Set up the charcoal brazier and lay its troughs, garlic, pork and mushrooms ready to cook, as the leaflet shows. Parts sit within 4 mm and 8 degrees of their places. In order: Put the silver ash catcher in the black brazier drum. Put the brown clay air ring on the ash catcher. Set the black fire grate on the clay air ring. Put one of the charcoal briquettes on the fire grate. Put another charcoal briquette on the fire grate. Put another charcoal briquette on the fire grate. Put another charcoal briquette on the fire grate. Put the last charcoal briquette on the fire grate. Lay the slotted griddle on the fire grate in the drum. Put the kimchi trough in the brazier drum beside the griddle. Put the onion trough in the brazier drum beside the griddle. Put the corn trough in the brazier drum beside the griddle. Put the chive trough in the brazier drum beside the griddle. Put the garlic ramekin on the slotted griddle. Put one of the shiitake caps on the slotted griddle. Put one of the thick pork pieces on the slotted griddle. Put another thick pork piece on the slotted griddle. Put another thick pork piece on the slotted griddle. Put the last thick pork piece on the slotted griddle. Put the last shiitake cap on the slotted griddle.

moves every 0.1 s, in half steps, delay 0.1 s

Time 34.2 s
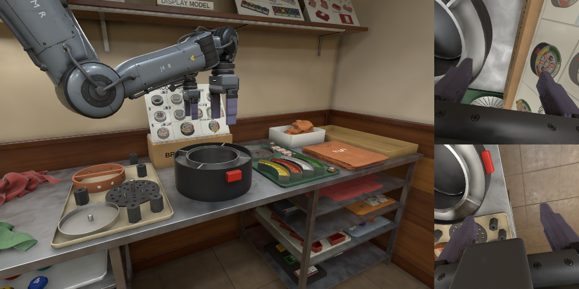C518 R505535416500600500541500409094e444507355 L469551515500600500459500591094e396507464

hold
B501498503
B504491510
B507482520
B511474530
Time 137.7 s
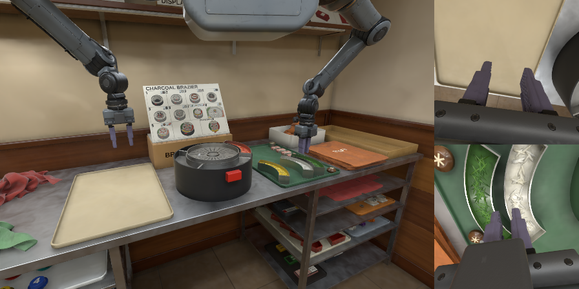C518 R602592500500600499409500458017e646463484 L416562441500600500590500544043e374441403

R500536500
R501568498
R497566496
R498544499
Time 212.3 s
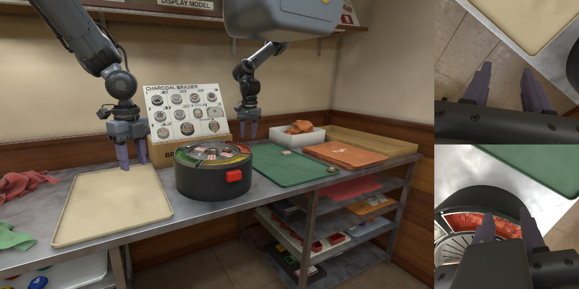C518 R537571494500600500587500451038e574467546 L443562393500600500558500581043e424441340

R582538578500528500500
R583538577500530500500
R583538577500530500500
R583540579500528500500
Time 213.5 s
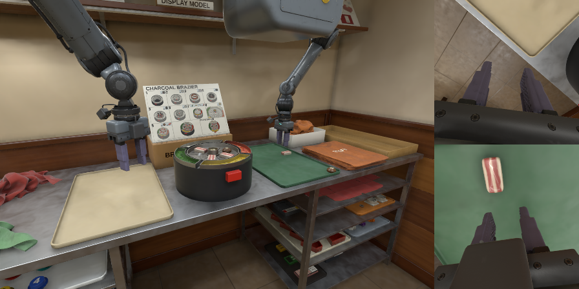C518 R592596545500600500546500411038e628461539 L443562393500600500558500581043e424441340

R536516536
R526512524500504500500
R515508514
R507504507
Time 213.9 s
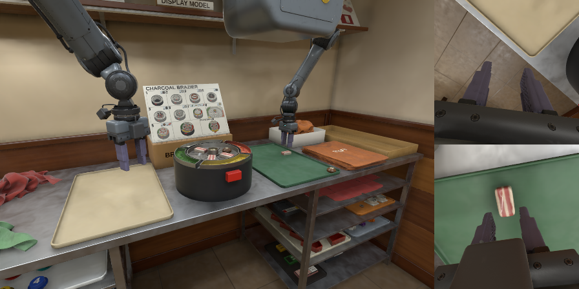C518 R598599551500600500543500410038e628462539 L443562393500600500558500581043e424441340

hold
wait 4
R499500498
hold
hold
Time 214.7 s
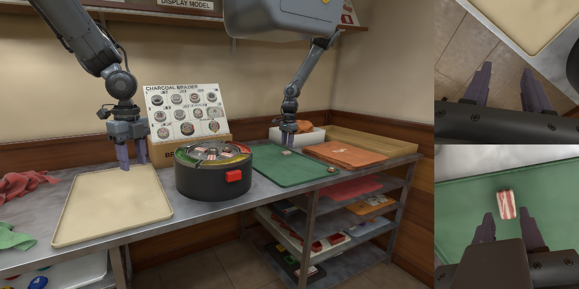C518 R598599551500600500543500410038e629462538 L443562393500600500558500581043e424441340

hold
R499532498500502500500
R499562498500504500500
R498558497
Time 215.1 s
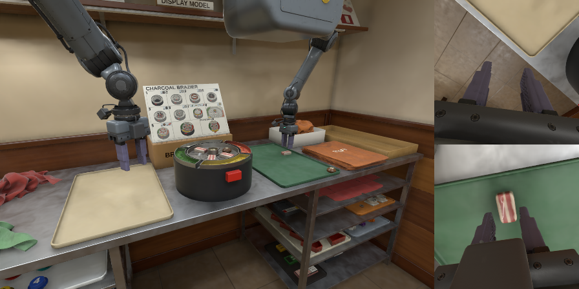C518 R598606551500600499542499409038e624467539 L443562393500600500558500581043e424441340

R500538500
R502518503
R498506501
hold
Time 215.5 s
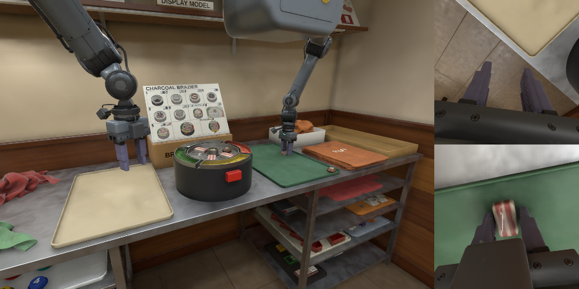C518 R598611551500600500541500409038e621471538 L443562393500600500558500581043e424441340

R500500500502500499487
hold
hold
hold
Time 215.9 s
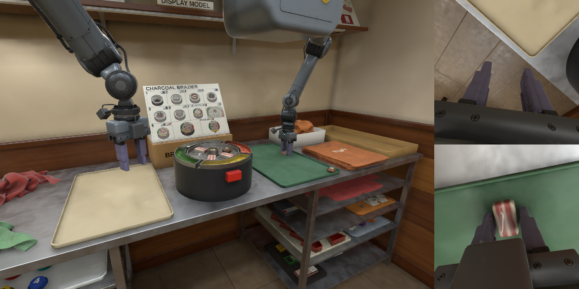C518 R598612551501600500541500409038e621471538 L443562393500600500558500581043e424441340

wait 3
R500500500500500500495
hold
hold
R487464492500496500500
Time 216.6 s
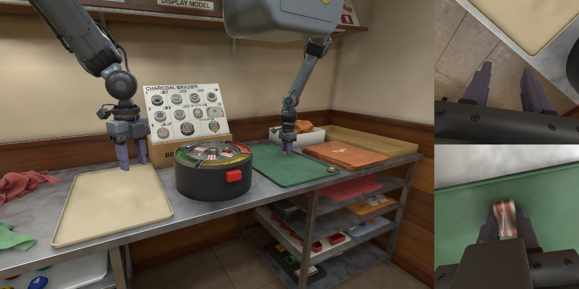C518 R598612551501600500541500409028e621471538 L443562393500600500558500581043e424441340

R470428481500490500500
R448416470500484500500
R425424454498478501500e503458512
R410434442498474501500
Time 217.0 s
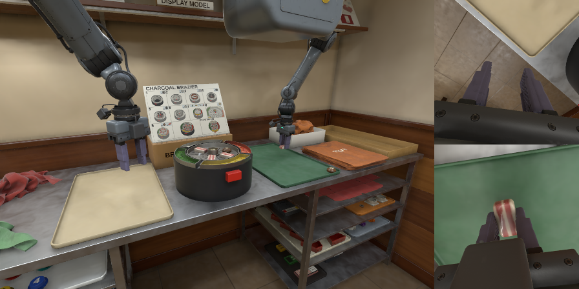C518 R589597545500600501550501413028e626461540 L443562393500600500558500581043e424441340

R405442439500470500500
R401450436499468498500
R400454437499468498500
R399458436500468500500
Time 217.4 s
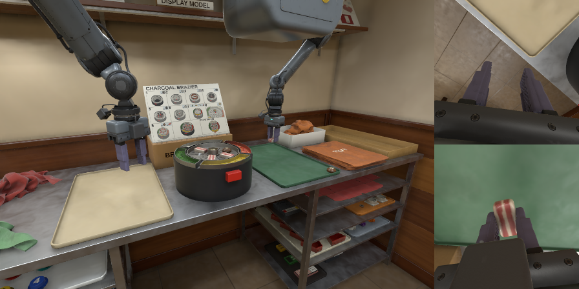C518 R571586534500600500566500425028e620459543 L443562393500600500558500581043e424441340

R400464435500466500500e405508523
R397466434500464500500
R396468435500464500500
R397470434499466498500
